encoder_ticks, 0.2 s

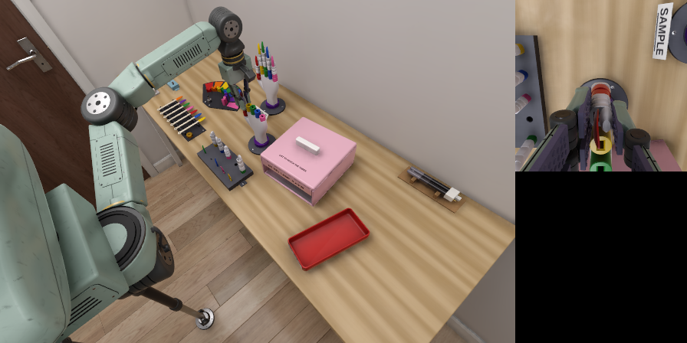R joints -75 108 83 80 74 99 82, 702 308 944, 1 1 -100, 100 0 1, 17. Torso joints 584. Base. Camera 359 -337 1495, 28 55 -79, 78 -61 -15
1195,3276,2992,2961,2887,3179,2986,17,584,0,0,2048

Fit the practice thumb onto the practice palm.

1194,3279,2992,2962,2884,3180,2985,0,582,0,0,2048
